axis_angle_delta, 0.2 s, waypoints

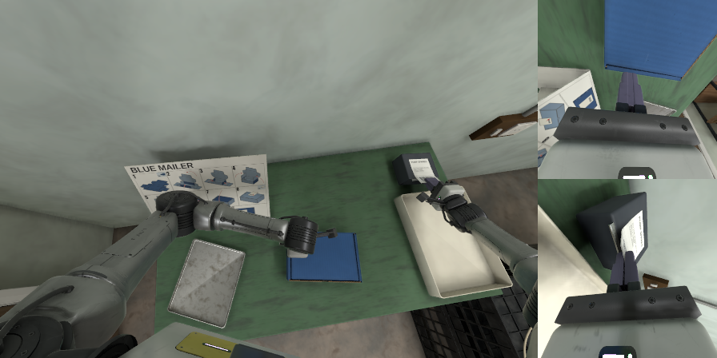R 618 -509 97, 83 24 -50, 48 14 87, 0. L 288 -51 132, 0 0 -100, -98 -21 0, 0. Base. Head 13 69. Camera 215 13 832, 35 8 -93, 23 -97 0

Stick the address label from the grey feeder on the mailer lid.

right position: -0.3 -0.1 3.6; rotation: 0.23 -0.97 0.00 2.0; gripper: 0.0
left position: 0.0 0.0 0.0
base: 0.0 0.0 0.0
